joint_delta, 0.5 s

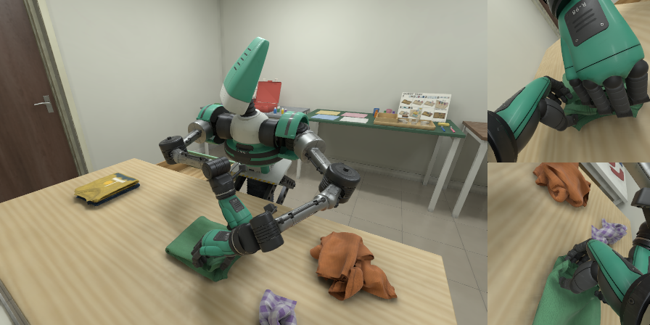R joints 97 -3 -80 74 79 -70 -7, 494 198 820, 1 -17 -99, 15 97 -17, 36, tips 14 21 125, 21 72 126, 4 73 125, -12 73 122, -28 75 109. L joints 85 50 -66 72 122 -74 -68, 603 196 818, -2 -24 -97, -13 96 -23, 36, tips 15 -22 125, 21 -72 125, 4 -72 125, -13 -72 122, -27 -75 109. Torso joints 133. Base. Camera 945 503 1286, -78 -49 -38, -53 85 -1

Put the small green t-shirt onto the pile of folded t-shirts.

R597505439513576554582501t500499500i500501500m500501500r500501500l500501500 L529509502500494470512501t500500500i500500500m500500500r500499500l500500500 B500500500
